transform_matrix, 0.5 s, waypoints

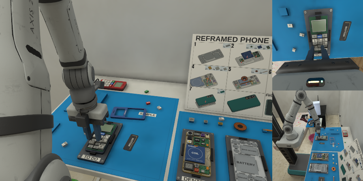R 402 125 50, 0 0 -100, 4 -100 0, 22. Camera 0 -168 518, 80 27 -54, 29 -96 -6
matrix: 0.999 0.037 0.000 0.402 0.037 -0.999 -0.004 0.125 0.000 0.004 -1.000 0.050; gripper: 0.022

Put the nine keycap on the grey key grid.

matrix: 0.996 0.089 0.004 0.499 0.089 -0.996 0.000 -0.032 0.004 0.001 -1.000 0.060; gripper: 0.028
